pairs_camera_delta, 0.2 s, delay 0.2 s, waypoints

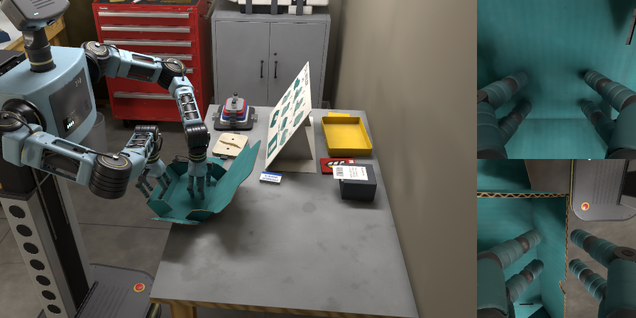R -279 109 1528, 1 82 57, -98 -10 17, 28, tips 19 -22 131, 19 22 131, -19 22 131, -19 -23 131. L -134 106 1604, 1 82 58, 20 -57 80, 55, tips 18 36 131, 19 -35 131, -19 -36 131, -19 36 131. Base. Camera 1826, -1 -82 -58

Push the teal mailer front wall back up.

R: position x=+17 y=+9 z=+2 grip=-17 thumb thumb_x=+0 thumb_y=+8 thumb_z=+0 index index_x=+0 index_y=-10 index_z=+0 middle middle_x=+0 middle_y=-4 middle_z=+0 ring ring_x=+0 ring_y=+8 ring_z=+0 | L: position x=-1 y=+5 z=+4 rotation rx=-0.2 ry=-0.2 rz=-0.2 grip=+2 thumb thumb_x=+0 thumb_y=+0 thumb_z=+0 index index_x=+0 index_y=-1 index_z=+0 middle middle_x=+0 middle_y=-1 middle_z=+0 ring ring_x=+0 ring_y=+0 ring_z=+0 | base forward=+0 left=+0 turn_left=+0.0
